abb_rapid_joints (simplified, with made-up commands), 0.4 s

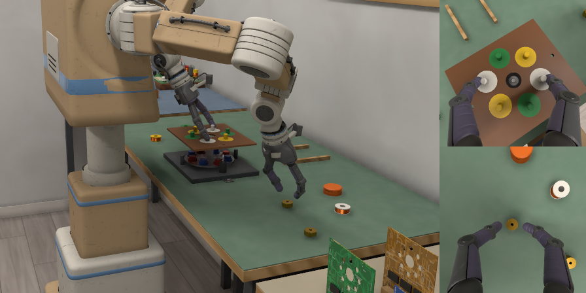R joints 93 66 -119 124 -47 -26 -152, 361 -337 46, 35 13 -93, 34 -94 0, 37, tips 0 -27 146, 0 26 147. L joints 106 -14 -115 128 -70 -35 -69, 299 8 109, 46 -26 -85, -51 -86 -1, 113, tips 0 66 147, 0 -63 147. Torso joints 558. Base. Camera -310 -1436 543, 39 87 -30, 92 -40 3
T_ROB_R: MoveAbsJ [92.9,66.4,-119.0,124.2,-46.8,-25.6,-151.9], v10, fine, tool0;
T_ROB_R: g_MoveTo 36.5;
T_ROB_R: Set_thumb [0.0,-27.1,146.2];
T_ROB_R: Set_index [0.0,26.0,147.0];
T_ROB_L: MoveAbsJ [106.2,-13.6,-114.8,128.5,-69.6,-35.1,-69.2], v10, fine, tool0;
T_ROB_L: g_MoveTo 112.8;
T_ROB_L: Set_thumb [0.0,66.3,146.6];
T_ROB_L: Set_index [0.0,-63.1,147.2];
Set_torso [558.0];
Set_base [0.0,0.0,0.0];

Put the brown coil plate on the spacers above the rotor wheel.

T_ROB_R: g_MoveTo 36.9;
T_ROB_R: Set_thumb [0.0,-27.5,146.2];
T_ROB_R: Set_index [0.0,26.1,146.9];
T_ROB_L: MoveAbsJ [101.3,-14.4,-119.0,125.4,-67.9,-39.7,-71.6], v80, fine, tool0;
T_ROB_L: g_MoveTo 98.3;
T_ROB_L: Set_thumb [0.0,32.7,148.5];
T_ROB_L: Set_index [0.0,-15.9,145.3];
